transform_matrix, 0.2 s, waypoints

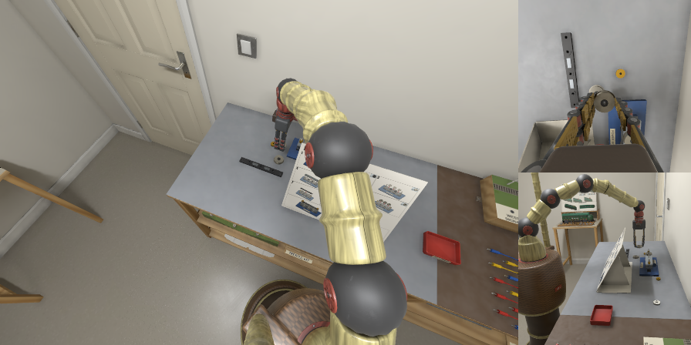R 530 572 109, 0 -1 -100, 94 33 0, 42. Base. Camera 27 245 885, 36 33 -87, 68 -73 0
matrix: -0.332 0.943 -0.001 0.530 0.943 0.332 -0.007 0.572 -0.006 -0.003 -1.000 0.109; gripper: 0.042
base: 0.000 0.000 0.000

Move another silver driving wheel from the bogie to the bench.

matrix: -0.333 0.943 -0.003 0.504 0.943 0.333 0.000 0.602 0.001 -0.003 -1.000 0.080; gripper: 0.033
